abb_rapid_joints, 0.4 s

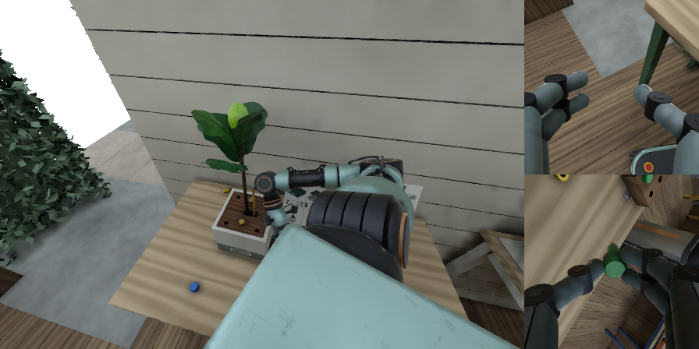R joints -27 67 116 94 -100 -134, 188 -343 993, -58 37 -72, -69 24 68, 14, tips 0 -15 145, 12 16 146, -12 16 146. L joints -57 10 137 1 -29 88, 307 242 955, 78 -6 -63, -17 -98 -11, 42, tips 0 30 146, 12 -29 147, -12 -29 146. Torso joints 833. Base. Head -56 43. Camera 97 -69 1601, 41 -60 -69, -83 -56 0
T_ROB_R: MoveAbsJ [-26.9,66.8,116.1,94.0,-100.3,-134.1], vmax, fine, tool0;
T_ROB_R: g_MoveTo 14.4;
T_ROB_R: Set_thumb [0.0,-15.1,145.0];
T_ROB_R: Set_index [11.5,16.4,146.4];
T_ROB_R: Set_middle [-11.5,16.4,146.4];
T_ROB_L: MoveAbsJ [-56.9,10.4,137.2,0.8,-29.0,88.3], vmax, fine, tool0;
T_ROB_L: g_MoveTo 41.8;
T_ROB_L: Set_thumb [0.0,29.7,145.6];
T_ROB_L: Set_index [11.5,-29.4,146.7];
T_ROB_L: Set_middle [-11.5,-28.9,146.4];
Set_torso [832.6];
Set_base [0.0,0.0,0.0];
Set_head [-55.6,43.4];

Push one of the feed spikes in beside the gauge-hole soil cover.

T_ROB_R: MoveAbsJ [-18.2,74.4,107.7,97.7,-98.8,-135.9], vmax, fine, tool0;
T_ROB_R: g_MoveTo 0.0;
T_ROB_R: Set_thumb [0.0,-3.8,140.9];
T_ROB_R: Set_index [11.5,11.1,144.9];
T_ROB_R: Set_middle [-11.5,4.4,141.7];
T_ROB_L: g_MoveTo 42.1;
T_ROB_L: Set_thumb [0.0,30.0,145.7];
T_ROB_L: Set_index [11.5,-29.7,147.0];
T_ROB_L: Set_middle [-11.5,-28.7,146.3];
Set_base [0.1,0.2,0.0];
